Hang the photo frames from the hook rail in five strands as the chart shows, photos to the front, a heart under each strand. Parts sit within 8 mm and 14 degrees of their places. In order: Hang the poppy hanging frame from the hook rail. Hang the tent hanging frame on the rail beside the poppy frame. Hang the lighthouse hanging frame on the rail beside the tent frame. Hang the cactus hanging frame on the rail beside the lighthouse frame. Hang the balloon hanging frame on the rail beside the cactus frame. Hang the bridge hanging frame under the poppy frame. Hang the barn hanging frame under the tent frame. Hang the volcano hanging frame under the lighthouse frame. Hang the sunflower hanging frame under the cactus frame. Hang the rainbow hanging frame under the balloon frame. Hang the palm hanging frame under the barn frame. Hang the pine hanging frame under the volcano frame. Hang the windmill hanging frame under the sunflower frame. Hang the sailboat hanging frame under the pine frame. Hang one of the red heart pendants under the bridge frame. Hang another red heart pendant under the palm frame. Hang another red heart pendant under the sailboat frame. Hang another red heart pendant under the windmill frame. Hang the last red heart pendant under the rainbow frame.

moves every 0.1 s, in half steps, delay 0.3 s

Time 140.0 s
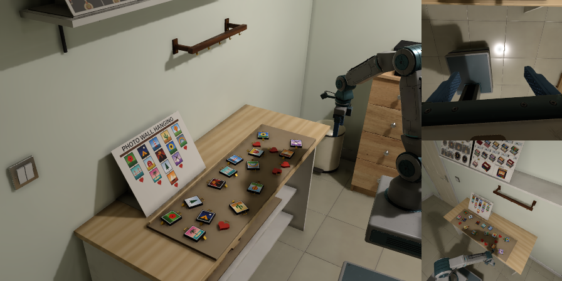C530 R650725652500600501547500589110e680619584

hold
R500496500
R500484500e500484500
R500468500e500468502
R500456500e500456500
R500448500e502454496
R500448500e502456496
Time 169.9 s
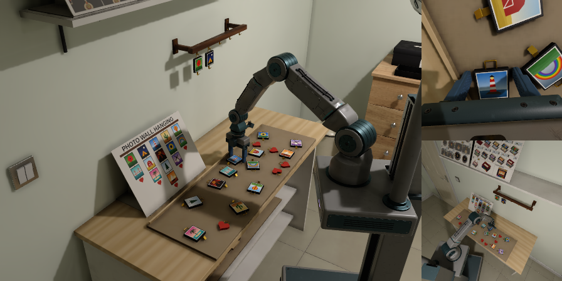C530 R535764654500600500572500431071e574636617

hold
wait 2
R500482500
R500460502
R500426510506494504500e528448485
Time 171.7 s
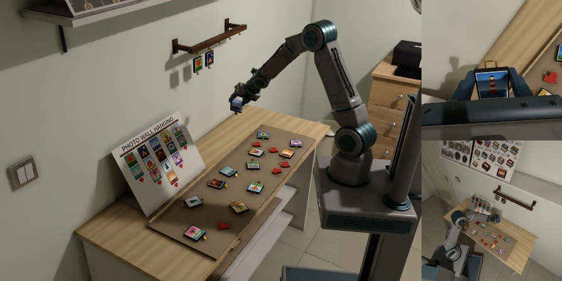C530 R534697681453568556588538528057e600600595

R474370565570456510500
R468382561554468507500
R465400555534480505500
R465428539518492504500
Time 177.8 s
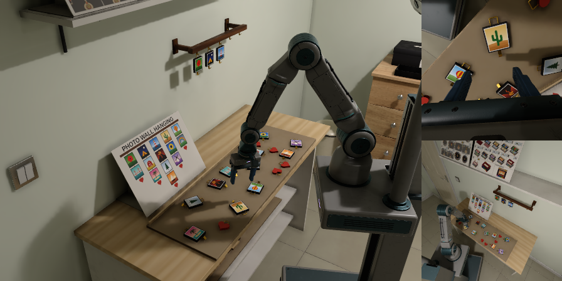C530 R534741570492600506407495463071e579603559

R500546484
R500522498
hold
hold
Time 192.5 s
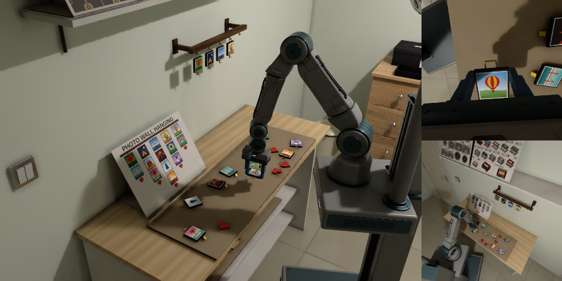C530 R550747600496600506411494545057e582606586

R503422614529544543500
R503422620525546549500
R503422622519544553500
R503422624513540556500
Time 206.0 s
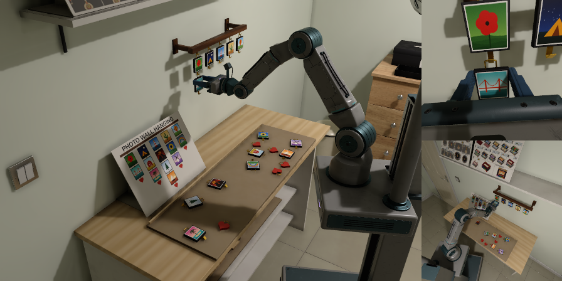C530 R490668671417503555555499583057e589607597

hold
R508500496
R520500489
R545508477496500500500
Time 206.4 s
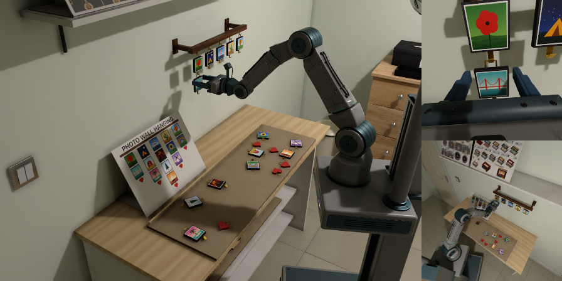C530 R490668671417503555555499583071e589607597

R571524468488500502500
R587544468468500505500
R587560476442502508500
R576566484422508508500
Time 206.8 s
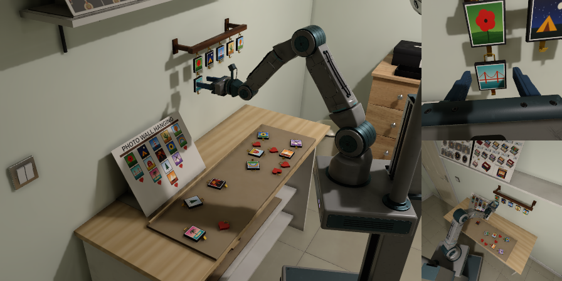C530 R497670667417504555555501583071e591605596

R564566490412512508500
R556564493412518508500
R552564495414524508500
R552564497414530506500
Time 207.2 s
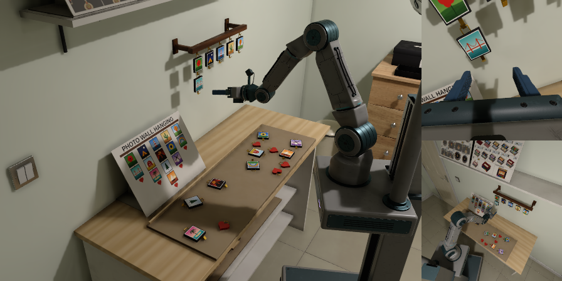C530 R514682663418524552557540572071e601600595

R552564497416536502500
R552564499420542500500
R548566499424546498500
R548566499426552496500
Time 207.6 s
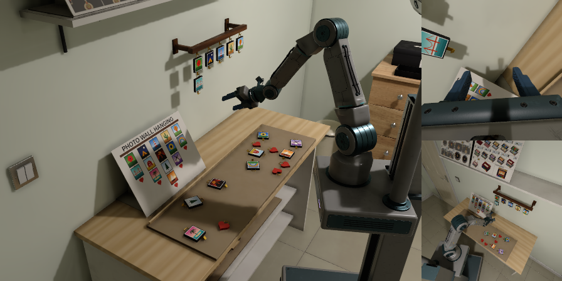C530 R525696662425551543563574522071e611599600

R550564499430558494500
R548564499434560490500
R546566499438564488500
R548566501442568484500
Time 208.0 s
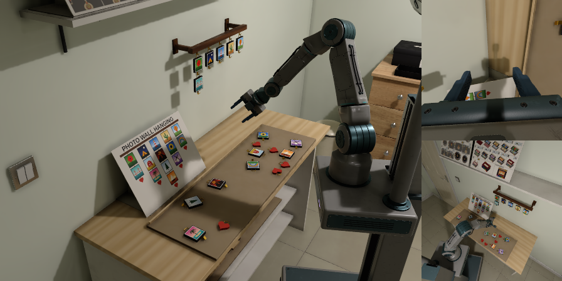C530 R536710662440573532560568458071e620602609

R548566501448570481500
R546566501455574479500
R544566503461576477500e432526508
R546570503465578473500e430534512
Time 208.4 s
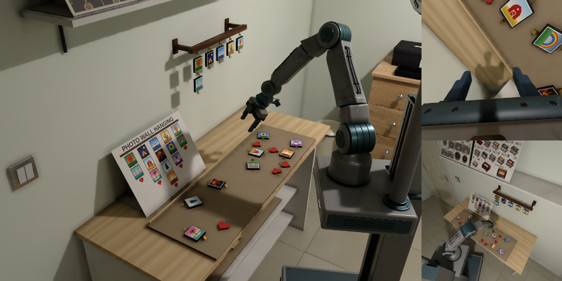C530 R546724662461590520532533411071e619607615

R548578503471578469500e424546516
R544586503479568471500e427556520
R538592503487550480500e431562522
R528582503492528488500e445556521
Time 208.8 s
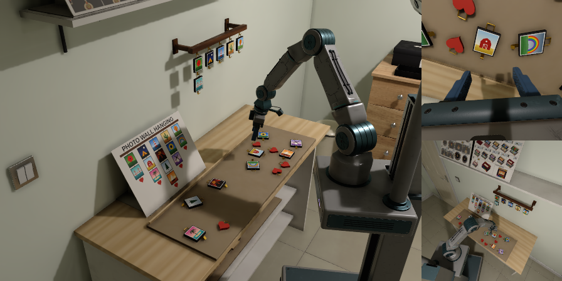C530 R556739663485599507480504402071e606612618

R514560502498512494500
R504534502
R500514500
hold
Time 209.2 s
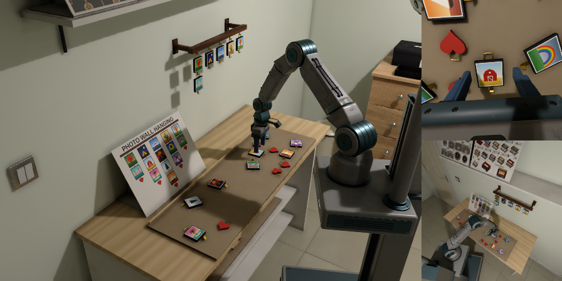C530 R563757663500600500451499413071e592625622

hold
R500498500
R502502502
R504510504500498500500
R504518504
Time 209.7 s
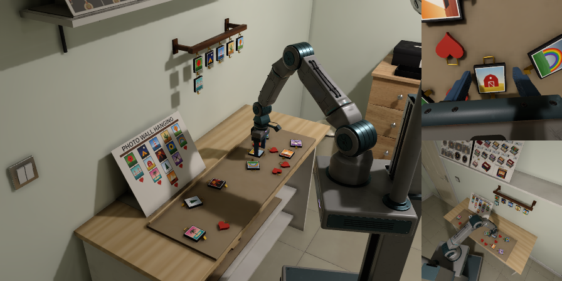C530 R563760663500600500450500413071e590628624

R502522502
R500518500
hold
hold
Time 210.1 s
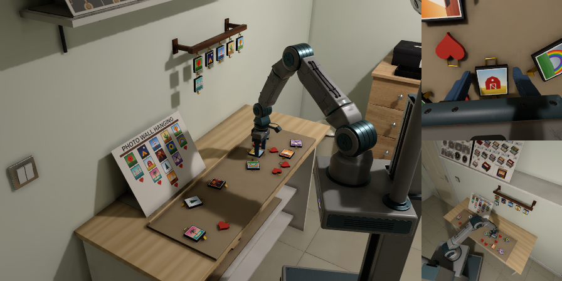C530 R564763664500600500451500413071e590629625

R500500500500500500478
hold
hold
hold
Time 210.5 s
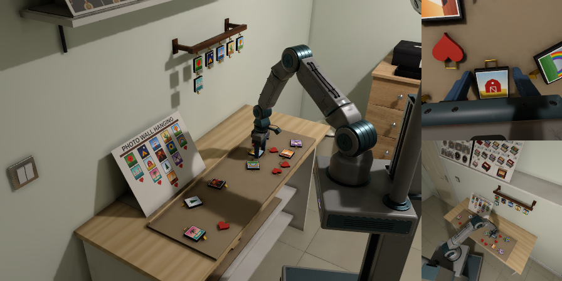C530 R564764664500600500451500413070e589631626

hold
R500500498500500500490
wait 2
R500500500
R500498500
R500484500
R498462502500498500500
R490430504504488504500
R482408506508472510500
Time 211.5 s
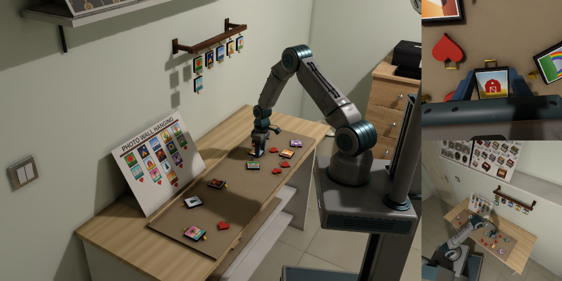C530 R564764664500600500451500413057e589631625

R474400509516448518500e565432474
R468408511523428523500e578438482
R464418513531420523500e578450484
R460424513537420521500e574462488
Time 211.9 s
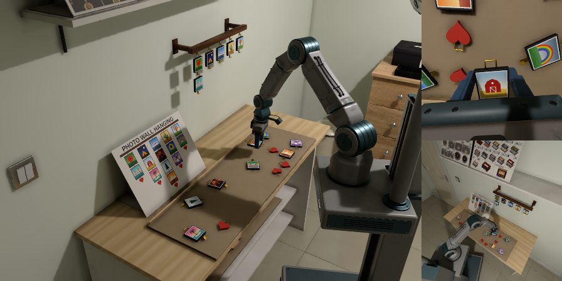C530 R561748665495600504464502407057e594622620

R460428513544420517500
R460428515548422515500
R458430515552424511500
R456428517556426509500
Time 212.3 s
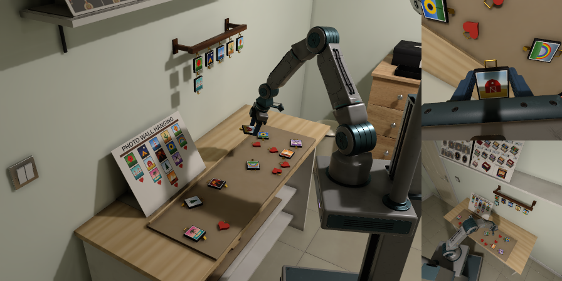C530 R553731668473594519519525405057e609610617

R456430517560430506500
R456430517564434504500
R454430515568438500500
R454430517570442498500
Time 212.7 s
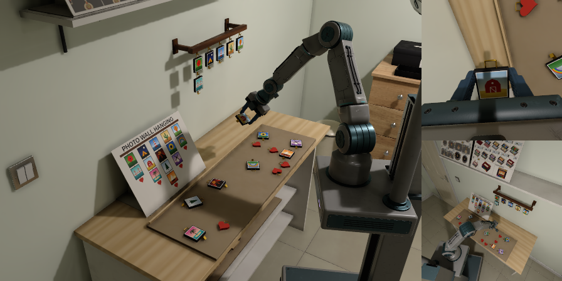C530 R544716671452581533560558445057e620606614

R454430517574448496500
R453430519578452494500
R453428519582458492500
R453428521584462490500
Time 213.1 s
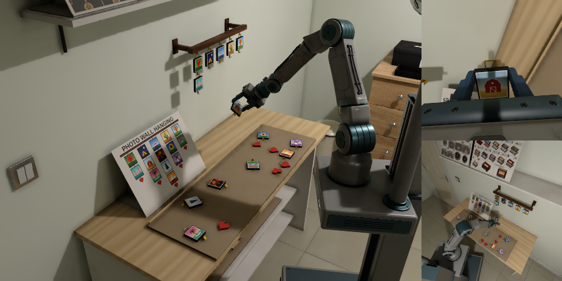C530 R535701674434562544572569510057e619602608

R451428523584468488500
R447426525584474488500
R441424526570482490500
R439426530552488491500
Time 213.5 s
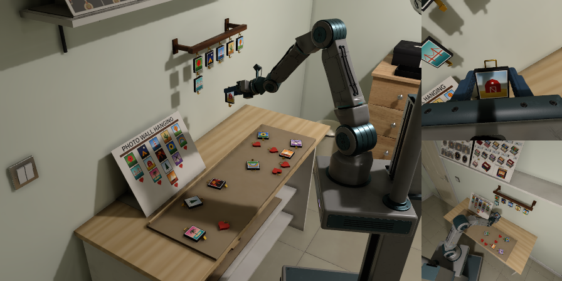C530 R524685678423537552563541566057e610600602

R451444527528494495500
R467466519
R484484510
hold
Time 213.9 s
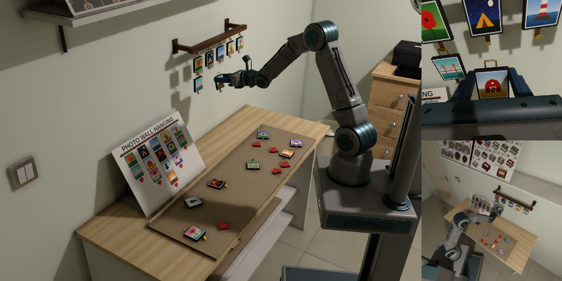C530 R512670684418518554555501583057e602602600

hold
hold
hold
R492496506
R484494510
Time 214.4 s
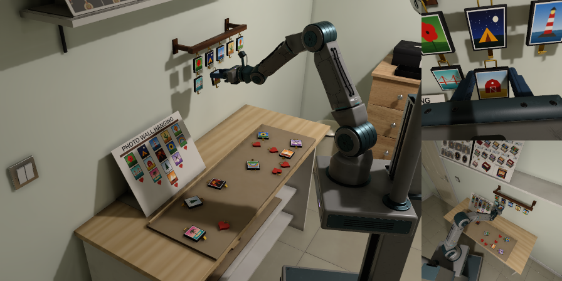C530 R509667686418517554555500583057e601602600

R482494512
R484498510
R488502508502500502500
R490508508504500504500
R492508508506500510500
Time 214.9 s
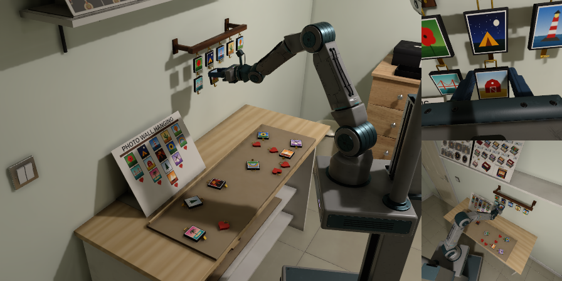C530 R506666688418518554555500583057e600603601

R494508506510500514500
R494510504510502514500
R496506504510502514500
R498504502
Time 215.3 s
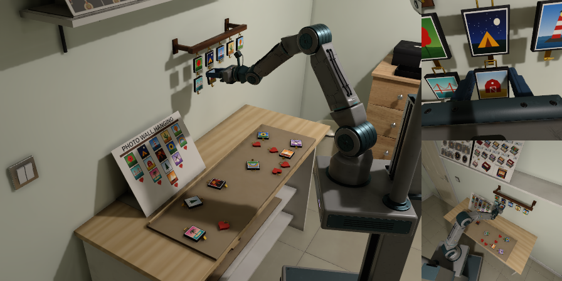C530 R504667689417513555555500583057e598606604

hold
hold
hold
R500500500500500500514
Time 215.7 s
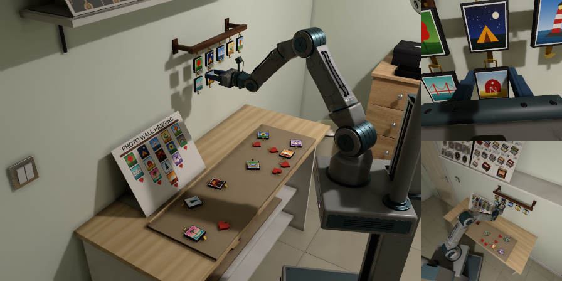C530 R503668690417502556556500583057e594609607

hold
hold
hold
R502500498
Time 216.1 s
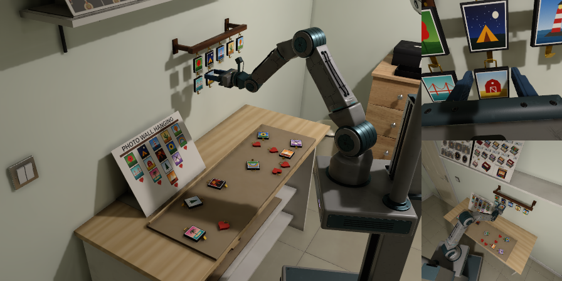C530 R503668690417502556556500583071e594609607

R514500488
R529504475
R541520445498500496500
R546540417494500490500
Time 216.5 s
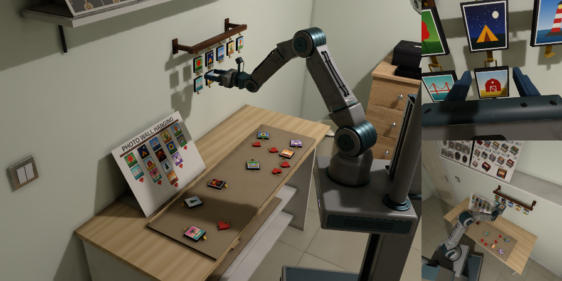C530 R503668690417502556556500583071e594609607

R533566397487498476500
R517588390479498461500
R501602388471498449500
R495608388468498441500
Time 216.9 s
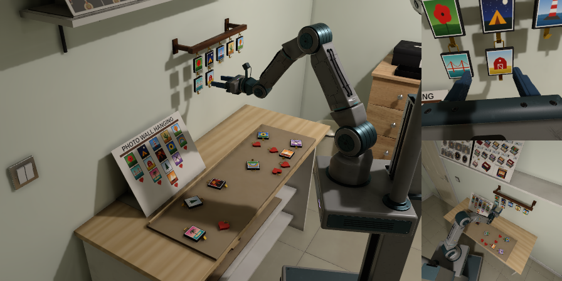C530 R512675676417508556556500583071e598604601

R491610390466498439500
R489612392466498439500
R487614394464496439500
R485612396464494439500
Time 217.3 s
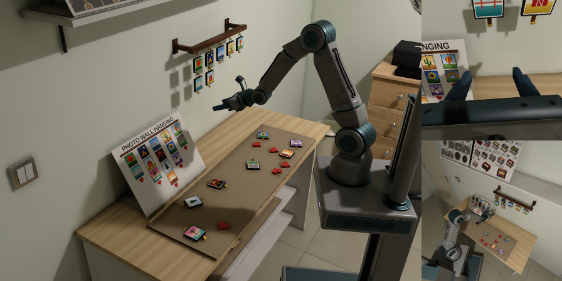C530 R512696653428549548554496584071e597599590

R487612400464494439500
R487612400464496439500
R487614404463496443500
R486614412467496449500
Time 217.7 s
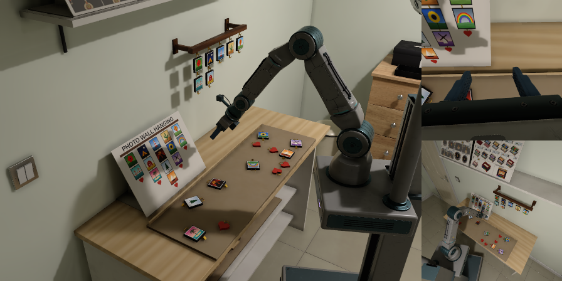C530 R509720631456585529549496587071e586603583

R488612428475496463500
R489606446485498478500
R495582468492500490500
R498552488
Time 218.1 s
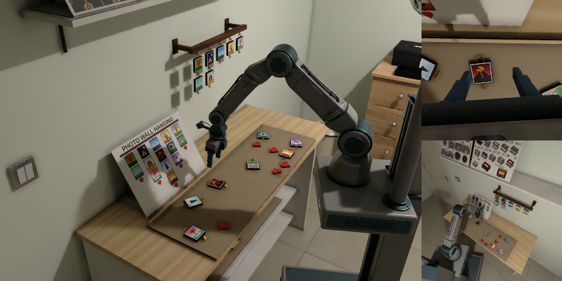C530 R506744611493600505545498589071e567618584

R500524498
hold
hold
hold
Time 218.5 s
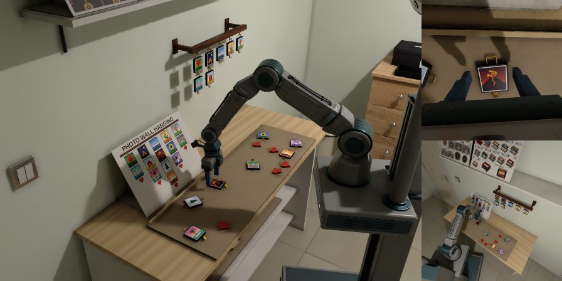C530 R505760605500600500545500589071e557632586

hold
hold
R500500502
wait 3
R500506502500498500500
R502516502
R502520500500498500500
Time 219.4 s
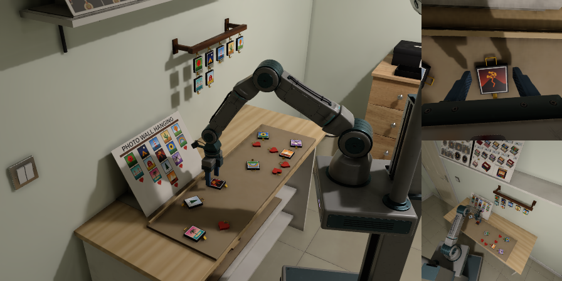C530 R505760605500600500545500589071e556633586

R500518500
R500512500
hold
hold
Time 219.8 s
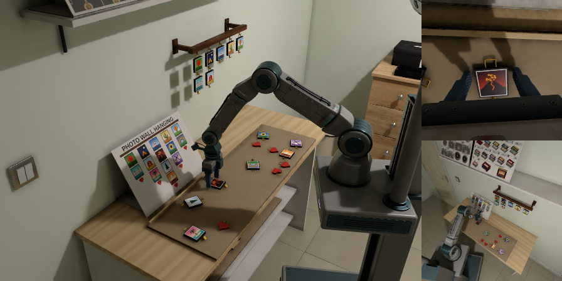C530 R505763606500600500543500590071e555635586

R500498500500500500478
hold
hold
hold
